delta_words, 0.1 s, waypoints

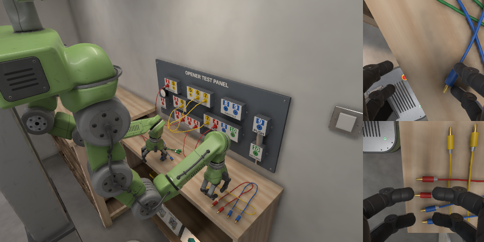R 98 717 619, -1 100 -1, 74 1 67, 20, tips 19 -18 130, 18 18 130, -18 18 130, -18 -18 130. L -195 779 931, -17 96 21, 97 13 20, 80, tips 19 48 146, 18 -48 146, -18 -48 146, -18 48 147. Base. Camera 805, -3 51 86, 100 6 0

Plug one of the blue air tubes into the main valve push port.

R right 0 tipaway 0 open 1t500500500i500500500m500500500r500500500 L left 1 up 3 away 1 tipaway 0 close 3t500498500i500503500m500503500r500497500 B500499500
